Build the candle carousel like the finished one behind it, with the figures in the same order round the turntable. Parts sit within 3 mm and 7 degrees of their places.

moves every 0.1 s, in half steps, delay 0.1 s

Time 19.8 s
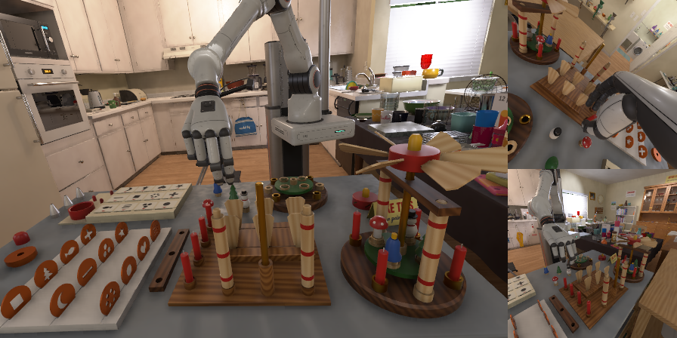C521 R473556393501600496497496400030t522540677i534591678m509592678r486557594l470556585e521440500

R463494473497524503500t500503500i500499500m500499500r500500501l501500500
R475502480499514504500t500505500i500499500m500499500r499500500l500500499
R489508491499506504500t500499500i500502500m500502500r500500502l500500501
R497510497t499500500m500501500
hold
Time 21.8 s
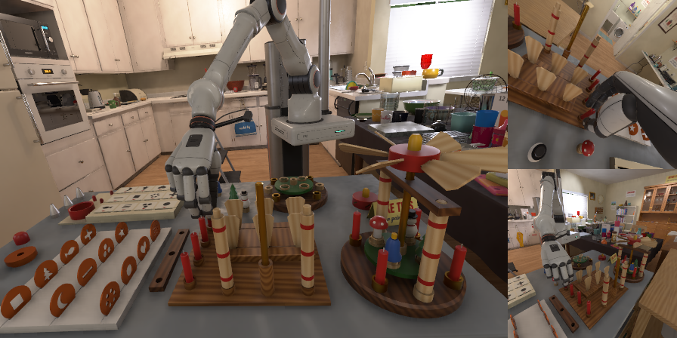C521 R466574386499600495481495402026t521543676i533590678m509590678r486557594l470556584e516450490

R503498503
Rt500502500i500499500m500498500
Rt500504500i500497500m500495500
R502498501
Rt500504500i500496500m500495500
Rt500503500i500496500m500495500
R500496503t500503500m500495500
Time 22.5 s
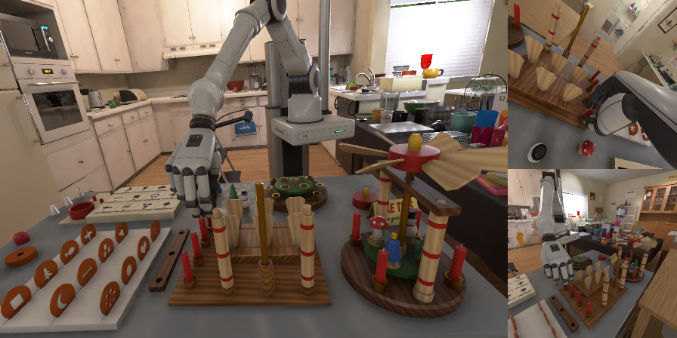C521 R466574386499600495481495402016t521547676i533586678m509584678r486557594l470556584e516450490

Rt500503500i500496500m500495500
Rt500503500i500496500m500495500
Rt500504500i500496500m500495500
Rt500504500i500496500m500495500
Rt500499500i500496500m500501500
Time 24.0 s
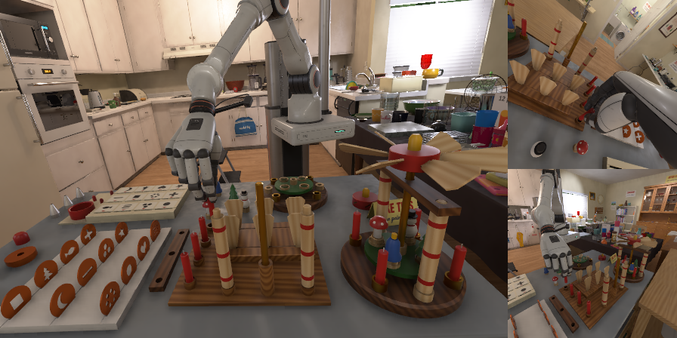C521 R470561389499600494487494401002t521553676i533579678m509575678r486557586l470557577e521441498

R593458573501464498500t501511497i499494498m500495498r500501496l500501497
R600472577501458498500t501512497r500501497l500501497
R603480580503454497500r499501497
R604486578503454497500t501511497m499494497r499502498l500501498
R604488578503452497500
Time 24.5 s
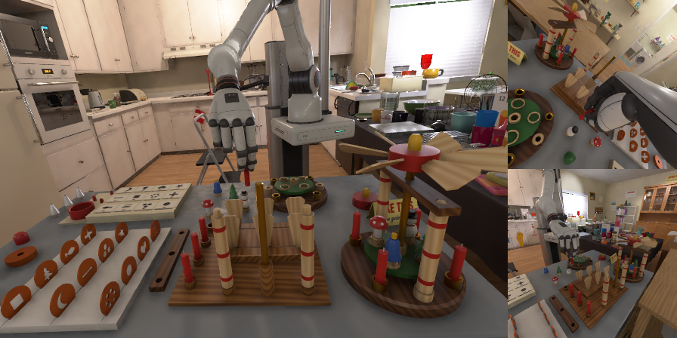C521 R495552408499600494523494403002t522554676i534579678m509575678r486559580l469559573e533430513

R606490580504450495500
R604492581504452495500r500502499
R603496580504456495500
R601506578504460495500
R594518572503464497500
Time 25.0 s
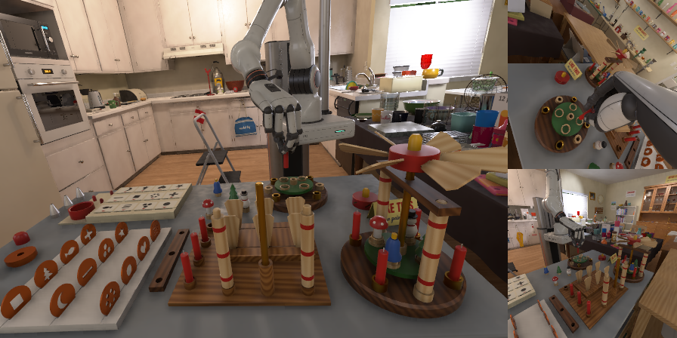C521 R523551429502600495561495421001t522554676i534579678m508574678r486561579l469559572e543424525

R573536556503472497500
R551548539503480497500
R525548520
R512540508503496497500t500508497m500496498
R502522501t500510497i498493498m500495498
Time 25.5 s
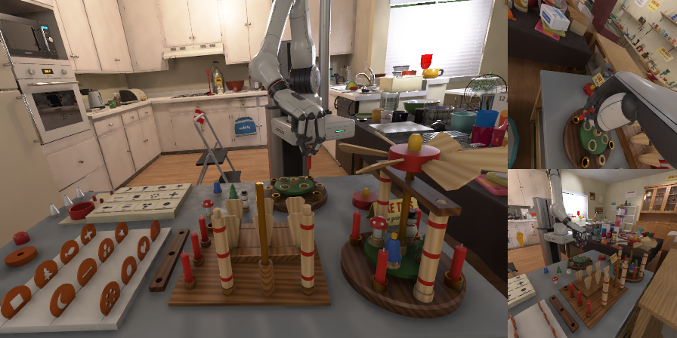C521 R538561440503600496575495434001t522554676i534579678m508574678r486561579l469559572e543425523

Rt500506498i499495498m500497498
R499498502498500499500t500507498
hold
hold
R502500501
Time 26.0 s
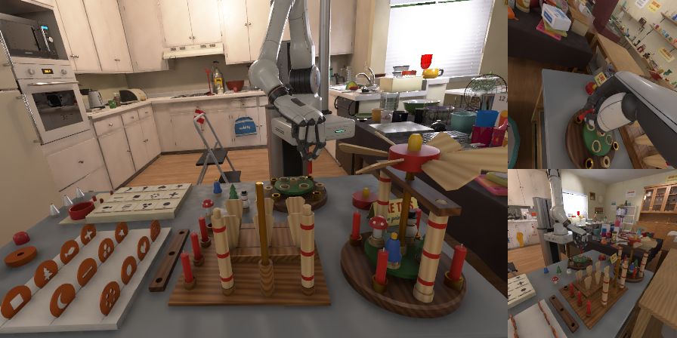C521 R538563440504600496575495434002t521554676i534579678m508575677r486561579l469559572e542425522

R501504498502500501500
R501508498503500503500
R500508497503500503500
R500508497503500503500
R500508500
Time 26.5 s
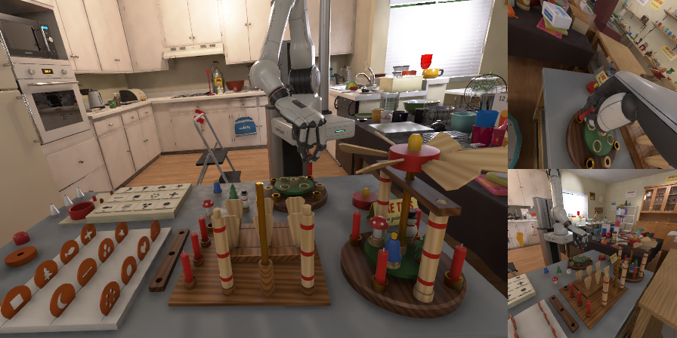C521 R538565440502600498575497434002t521554676i534579678m508575677r486561579l469559572e541426520

R502510501
R502510501
R500510500
R499510502
R499510502
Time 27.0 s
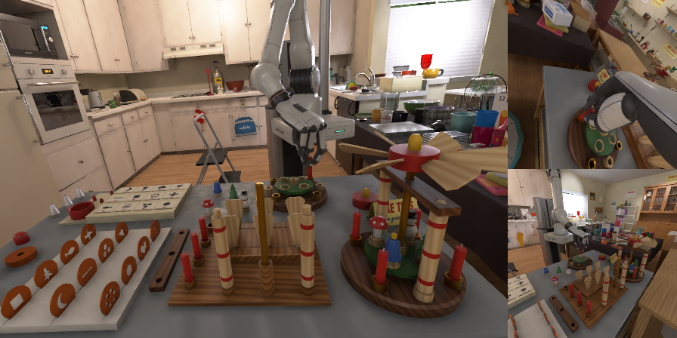C521 R538568440502600499575498434002t521554676i534579677m508575677r486561579l469559572e540427518

R502510501
R502512501
R502512501t500509497i498494498m500496498
R499512502t500510497m500495498
R499510502t500511497i498493498
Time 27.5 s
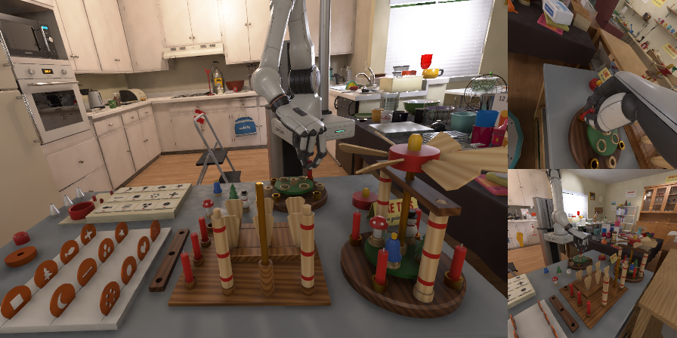C521 R538571440502600499575498434002t521554676i534579677m508575677r486561579l469559572e539427516

R502498501
R502498501
hold
hold
hold
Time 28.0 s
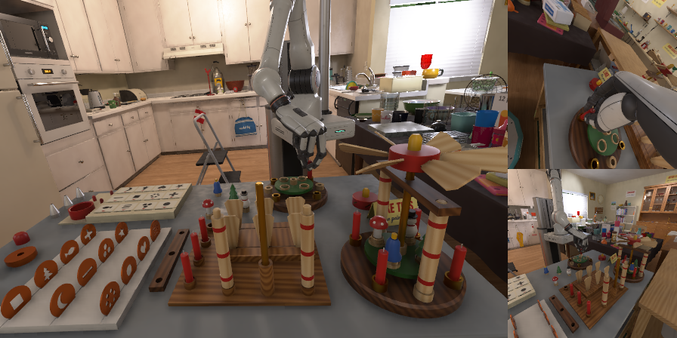C521 R538570440502600499575498434001t521554677i533579678m509574678r486561579l469559572e539427516

hold
R500502500t501509497i499494498m500496498
Rt500503499i500498499m500498499
Rt500499500i500501500m500501500
Rt500499500i500502500
Rt500498500i499502500m500502500
R500496503t500498500i500502500m500503500
R500480503t500495500i500505500m500508500r500499501l500499501
R499462502t500491500i500511500m500516500r500498506l501498505
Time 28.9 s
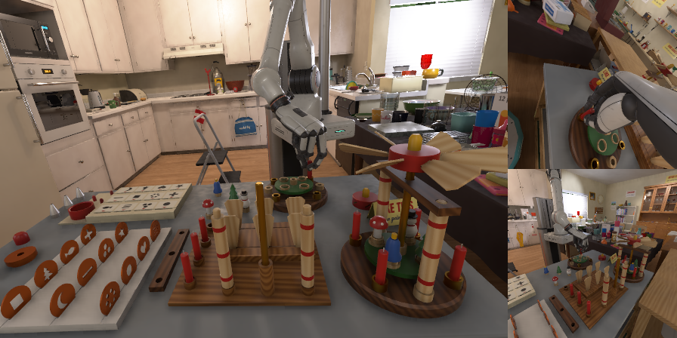C521 R538569440502600499575498434010t521550677i534583678m509579677r486561579l469559572e540427517

R498456499t500493500i500509500r500498505l501496506
R495460496i500504500m500507501r500498509l501498507
R482470484500504500500r500499506l500499504
R465480470500510500500r500500505l501500502
R446486450500516500500r500500503l501500502
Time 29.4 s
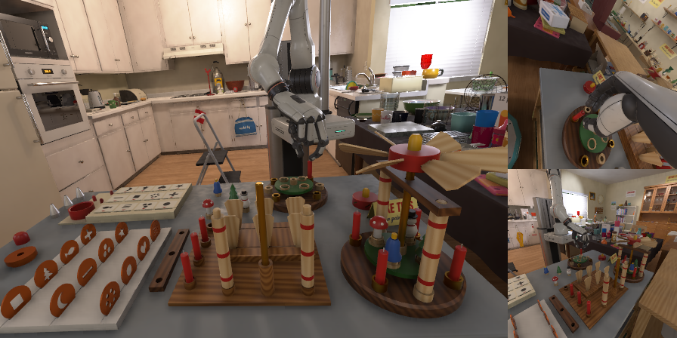C521 R534560437502600498573498432026t521543677i534590678m509591678r486558590l469556580e542425522

R429488432500522500500r500500503l501500502
R415490420500530500500l500500502
R411490417499536502500r500499502l500500503
R409490415496540502500
R409490415496544502500
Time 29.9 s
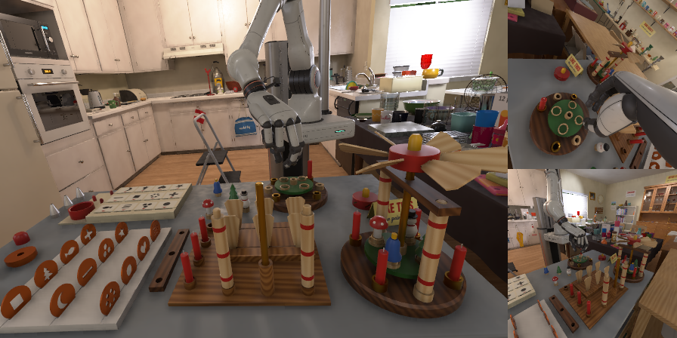C521 R511557415502600499550498414026t521543677i534590678m509591678r486557593l469556584e533431511

R409490415496544502500
R409490415495544503500
R409490415496544505500
R409492412496546505500
R411496414495542503500
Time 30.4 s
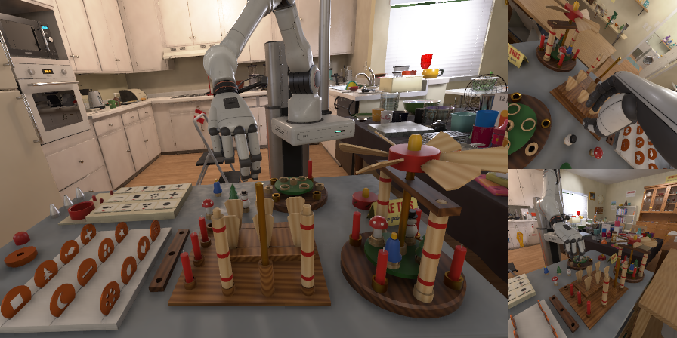C521 R486555392502600497511497401026t521543677i534590678m509591678r486557593l469556584e525439500

R412502415495538503500
R420512422496532505500
R433526431496526505500
R454538452496518505500
R477546475496510505500
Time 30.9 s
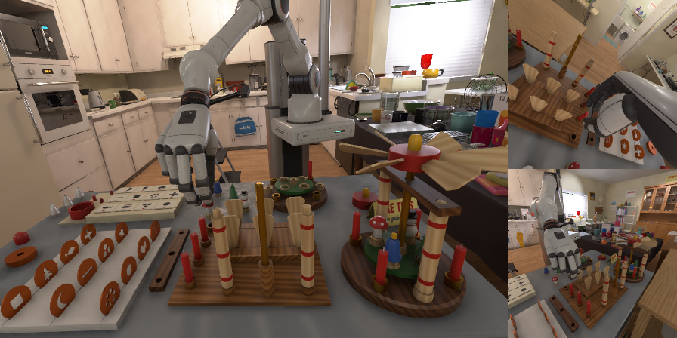C521 R466561373501600496484497401026t521543677i534590678m509591678r486557593l469556584e517453487

R494548489496506505500
R501546496
R503542500
R502534501
R502518501
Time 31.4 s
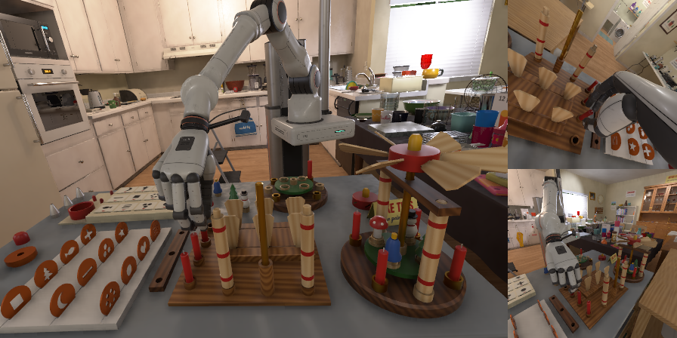C521 R465574371499600495481495402026t521543677i534590678m509591678r486557593l469556584e515458483

hold
hold
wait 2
Rt500505500i500496500m500495500
R502496504498500499500
Rt500505500i500496500m500494500
